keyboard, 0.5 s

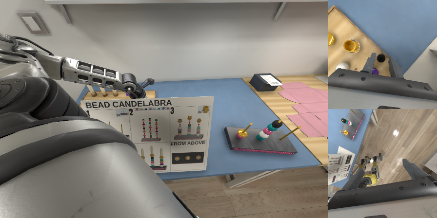R 437 -6 -76, 0 100 0, 72 0 -70, 110. L -71 463 422, 32 93 20, 53 0 -85, 37. Base. Head 44 48. Camera 517, 0 74 67, 100 0 0

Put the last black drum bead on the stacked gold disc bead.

L> f19
